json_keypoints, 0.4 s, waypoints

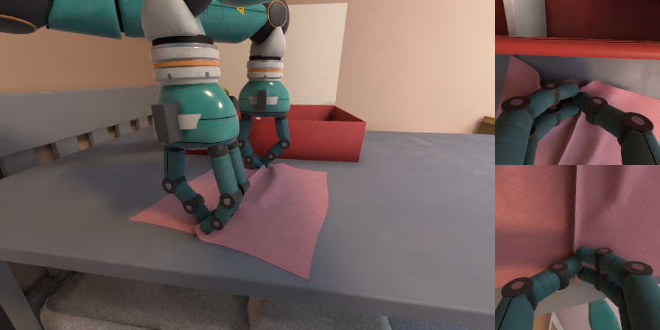R 396 89 814, -1 -5 -100, -24 -97 5, 0, tips 0 -4 142, 12 6 144, -12 6 144. L 585 39 815, 0 0 -100, -2 -100 0, 0, tips 0 5 142, 12 -7 144, -12 -6 144. Base. Head 8 22. Camera 189 13 966, 92 13 -37, 14 -99 0
{"right": {"points": [397.1, 95.2, 933.8, 398.5, 98.6, 813.5, 393.6, 79.2, 814.5], "thumb": [0.0, -4.4, 141.9], "index": [11.5, 6.2, 144.0], "middle": [-11.5, 6.1, 143.8]}, "left": {"points": [585.3, 38.9, 934.5, 585.1, 28.8, 814.6, 585.5, 48.8, 814.5], "thumb": [0.0, 4.8, 142.4], "index": [11.5, -7.1, 144.2], "middle": [-11.5, -5.5, 144.2]}, "base": [0.0, 0.0, 0.000], "head": [0.138, 0.384]}

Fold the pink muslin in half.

{"right": {"points": [397.7, 94.9, 933.9, 398.9, 98.2, 813.5, 394.2, 78.8, 814.6], "thumb": [0.0, 9.5, 133.8], "index": [11.5, -5.8, 139.0], "middle": [-11.5, -5.8, 138.7]}, "left": {"points": [585.7, 39.8, 934.6, 584.9, 29.8, 814.6, 585.3, 49.8, 814.6], "thumb": [0.0, -11.0, 133.4], "index": [11.5, 5.4, 138.9], "middle": [-11.5, 6.4, 138.2]}}
